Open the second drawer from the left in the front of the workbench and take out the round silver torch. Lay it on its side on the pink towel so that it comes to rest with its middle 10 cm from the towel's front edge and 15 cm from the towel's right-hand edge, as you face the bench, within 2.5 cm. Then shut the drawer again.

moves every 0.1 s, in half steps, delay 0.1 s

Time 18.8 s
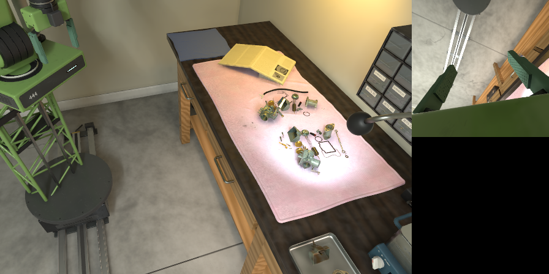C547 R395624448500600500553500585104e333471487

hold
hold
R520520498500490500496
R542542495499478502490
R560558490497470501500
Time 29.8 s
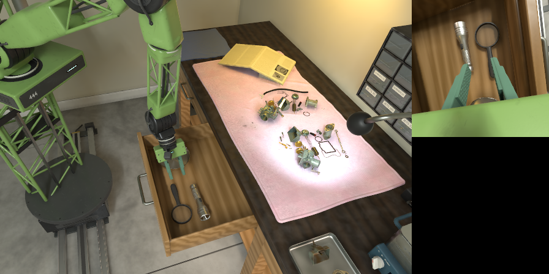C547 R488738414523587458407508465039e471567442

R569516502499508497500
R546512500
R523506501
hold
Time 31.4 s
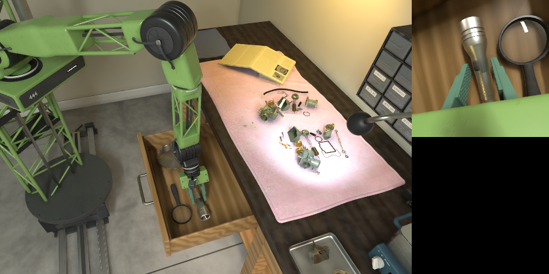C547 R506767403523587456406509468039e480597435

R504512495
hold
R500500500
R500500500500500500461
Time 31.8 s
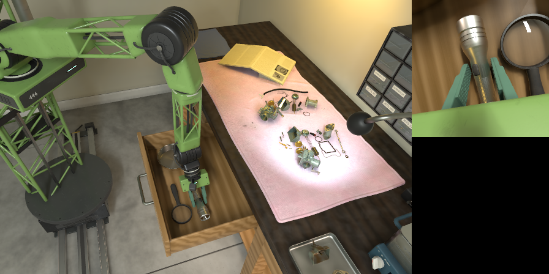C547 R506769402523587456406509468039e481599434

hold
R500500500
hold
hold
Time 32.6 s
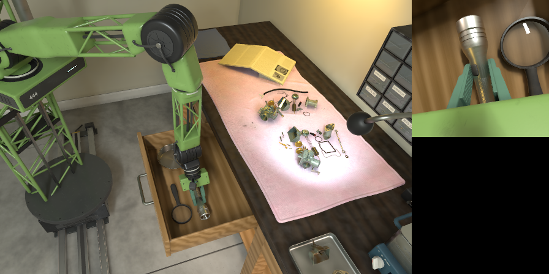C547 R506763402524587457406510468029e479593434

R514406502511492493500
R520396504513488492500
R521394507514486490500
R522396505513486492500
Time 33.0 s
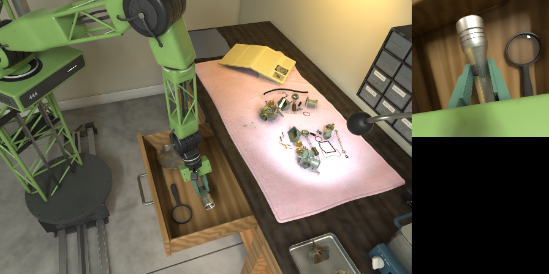C547 R510745403531589466409517462029e472577433

R526398504513484494500
R537400504510482495500
R551408504508480494500
R572428505504478495500
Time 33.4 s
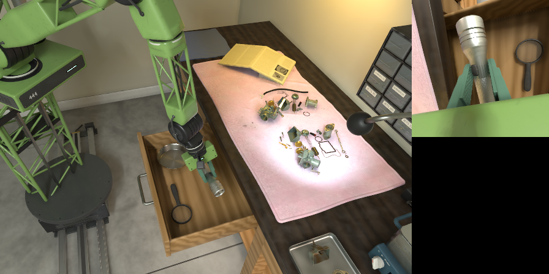C547 R518721404540589479416526452029e460554433

R590448502501478498500
R601470502496478501500
R603484500491478501500
R606494499489478503500
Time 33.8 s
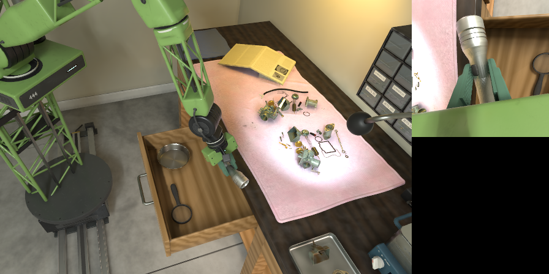C547 R539713405542589484426524438029e461555436

R606500499489480503500
R606498499489482501500
R608498500489482501500
R608502498490482499500
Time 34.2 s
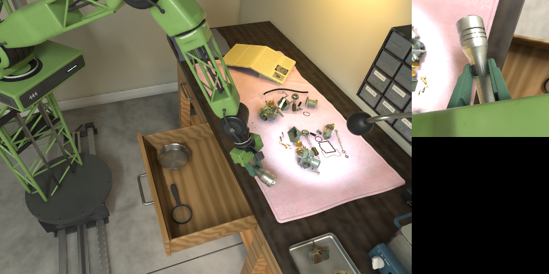C547 R559713404542589483434517427029e467562439

R604510498490484499500
R591520498490488499500
R577528498490490499500
R558528498492494497500
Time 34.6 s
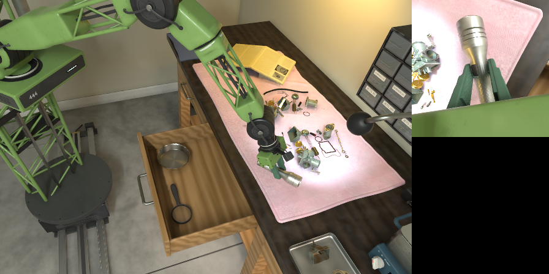C547 R582717404544588481443510418029e477580442

R540522499494496498500
R519512500
hold
hold
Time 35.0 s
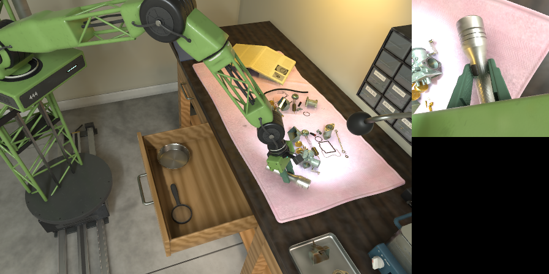C547 R588720403544587479445509417029e479586442

hold
R502512501
R500524500
R500528500
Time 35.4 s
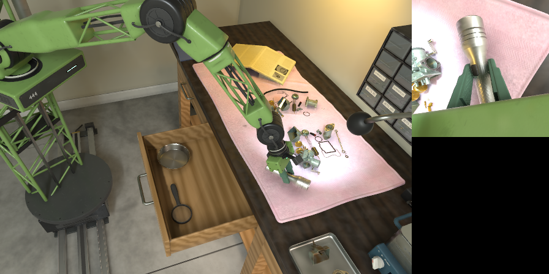C547 R588723403544587479445509417029e480588442

R500522500
R499514502
R500510500
hold
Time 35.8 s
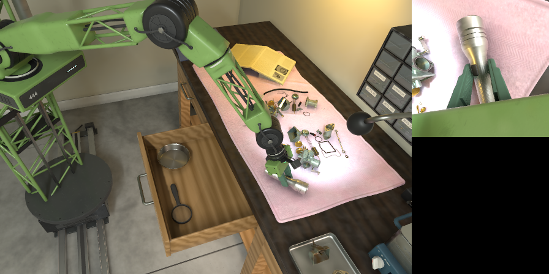C547 R588727404545587479445509417029e481591442

R500502500500500500517
hold
hold
hold
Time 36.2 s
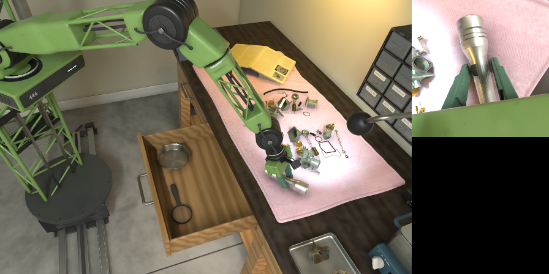C547 R588727403545587479445509417046e481591442

hold
hold
R493468502
R484436505
R460420508
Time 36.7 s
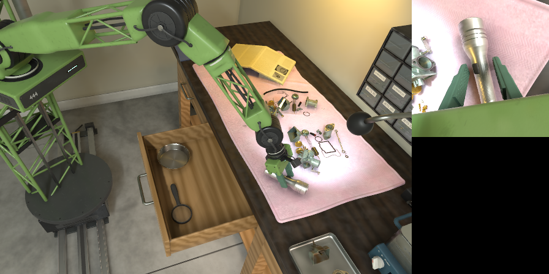C547 R587722404545587479445509417046e480588442

R436432508504502501497
R410460506506504502500
R394484503508504503496
R388502501508506503500
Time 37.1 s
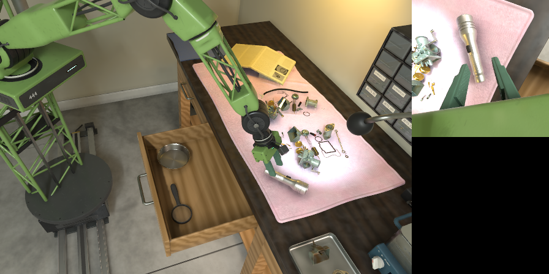C547 R571710406544588481443511418041e472570443

R387502499508506501496
R387502503508506501500
R387504505509508499496
R387508505509508497500
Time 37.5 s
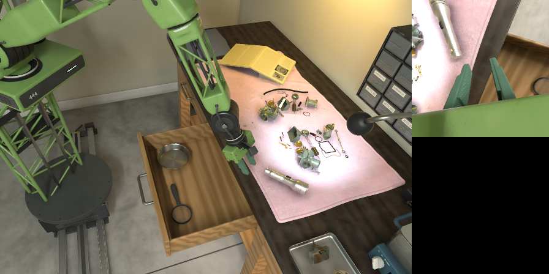C547 R547710406544588484439516422034e464557439

R389508504509508497497
R390512502509510497500
R390512502509510497500
R390514502509510497500
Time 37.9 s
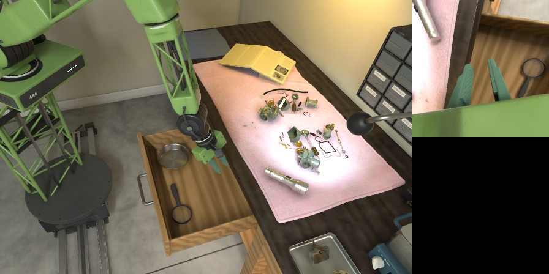C547 R519712407546588487434524428029e455548432

R390516502510512495500
R392518502510512495500
R392520502510512495497
R392520500511514497497
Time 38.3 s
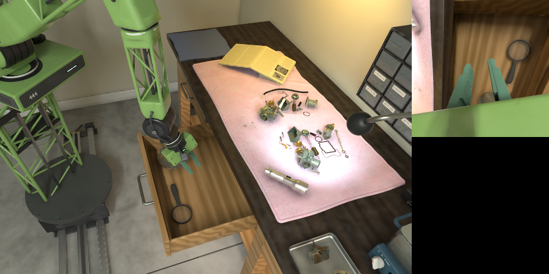C547 R498715407549587489430531435029e450547425

R392520500511516497500
R392520500511516497500
R392522502513518498500
R390522502513518498500
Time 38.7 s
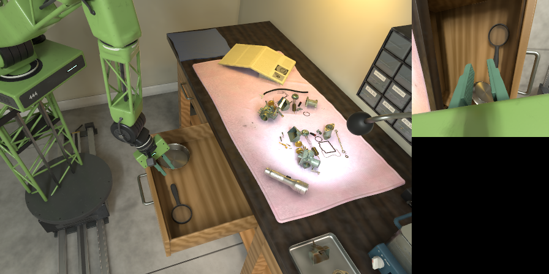C547 R472720408550586490423539449026e444550411

R391522500513518500500
R394530501512518502500
R403546506512518502500
R427572510512514502500
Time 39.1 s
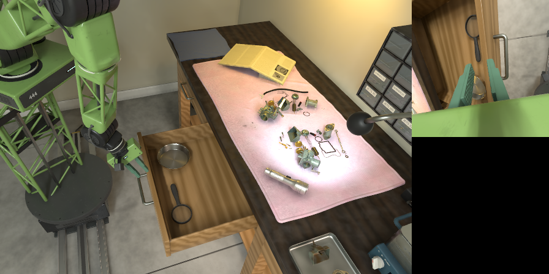C547 R449727409549587491417543464026e440560395

R456592511512510502500
R485600512
R506598513502502501500
R518584508
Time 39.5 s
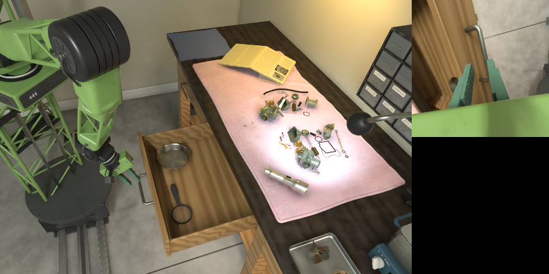C547 R444748411548588494415544471026e447586386

R523564501
R521546499
R518534497
R509518499
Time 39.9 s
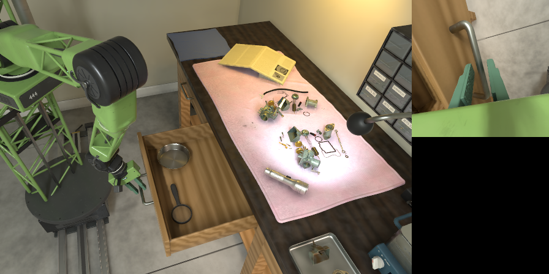C547 R448759411548588494415544471026e452595386

R503504499
hold
R500500500500500500474
hold
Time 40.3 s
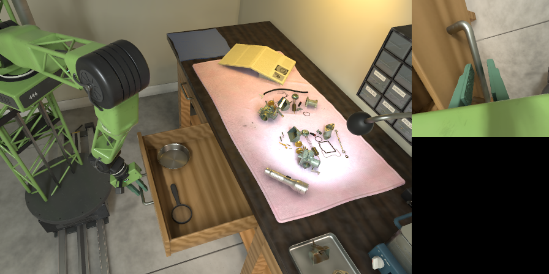C547 R449760411548588494415544471026e453598387

hold
hold
hold
hold
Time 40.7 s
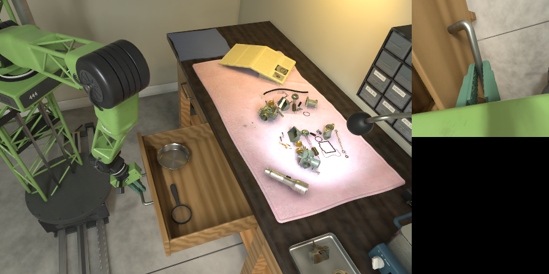C547 R449760411548588494415544471012e453598387

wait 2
R525500508
R553500519
R583500529501500498500
R596500534502500494500
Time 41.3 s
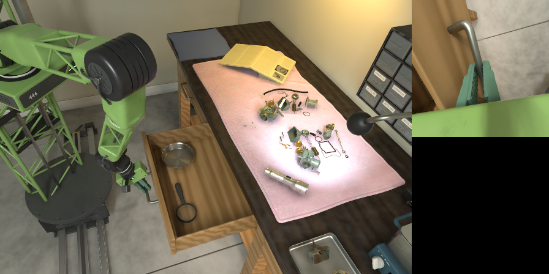C547 R456760413547588494415544471012e456596392

R606500537502500494500
R606500537502500494500
R606500537503500492500
R606500537503500492500
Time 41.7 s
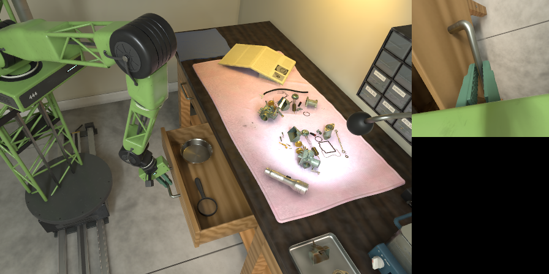C547 R480760422551586495417547471012e469592413

R608500538503500492500
R608500538
R606498537502500494500
R604498536503500492500
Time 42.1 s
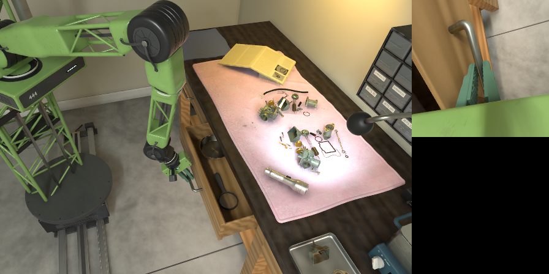C547 R503760429554584496418551472012e476591429

R598498534
R591498532501500496500
R576498525501502496500
R557498519
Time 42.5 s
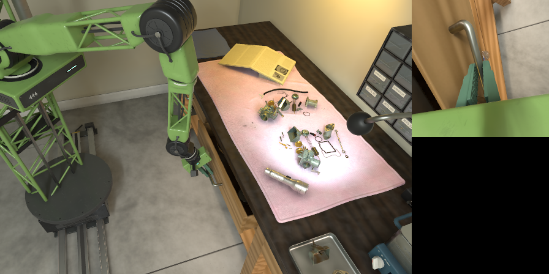C547 R520760435555583497419552472012e480591438

R540498513501500496500
R528498509
R519498506
R513498504
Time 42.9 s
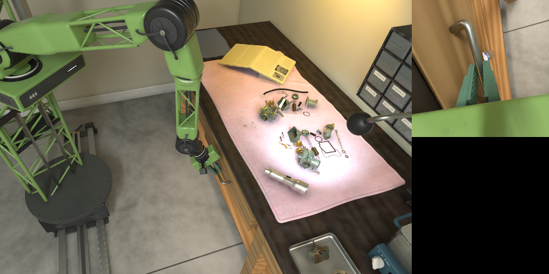C547 R528760438556583498420554472012e482592443

R508498503501502498500
R506498500
R506498500
hold
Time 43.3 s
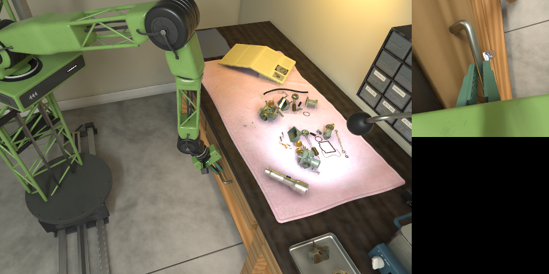C547 R529760438557582498420554472012e482592443

R504498501
R504498501
R506498502
hold
R504498499
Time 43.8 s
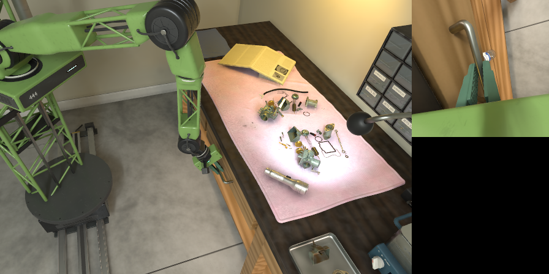C547 R530760439557582498420554473012e482592444

R504498499
hold
hold
hold
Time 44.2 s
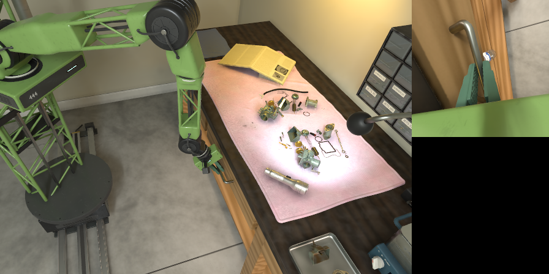C547 R530760439557582498420554472012e482593444

R500500500500500500500
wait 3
R500500500500500500514
hold
R501500498501502498500
hold
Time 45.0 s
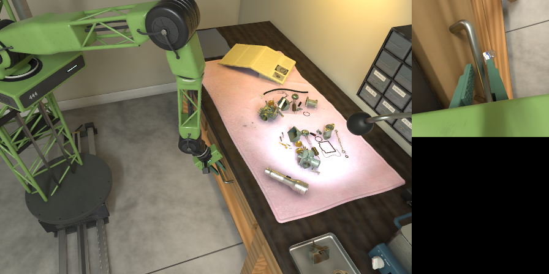C547 R530760439557582497421555473026e482593444

R500500500
R498498499
R494492500
R483478501
R466462499500500500534
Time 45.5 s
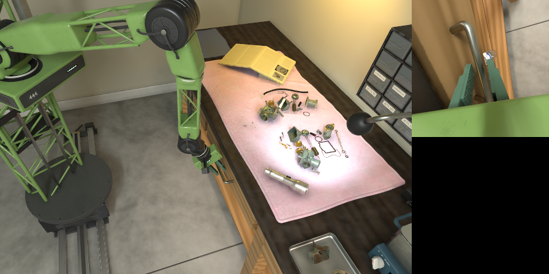C547 R529759439557582497421555473026e482592444

R447452493
R434452489
R430458488
R433466486
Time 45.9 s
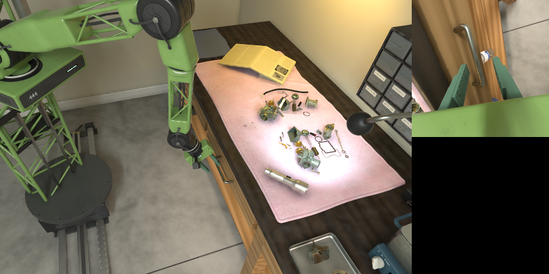C547 R517748437558582497421555473059e476580439

R447474489
R462482494
R482492496
hold
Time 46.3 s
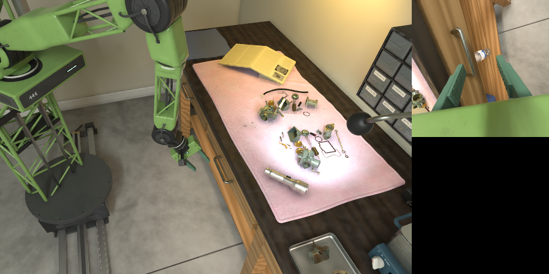C547 R507743435557582497421555473060e473576436

hold
hold
hold
hold
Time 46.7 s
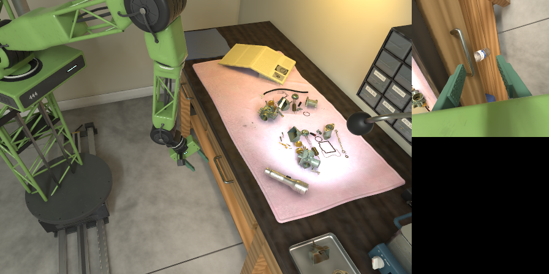C547 R506743435557582497421555473060e473576436

hold
hold
hold
hold
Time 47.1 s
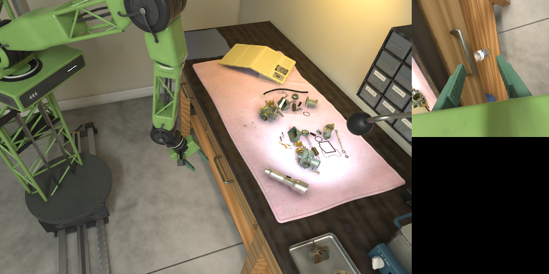C547 R507743435557582497421555473060e473576436

done
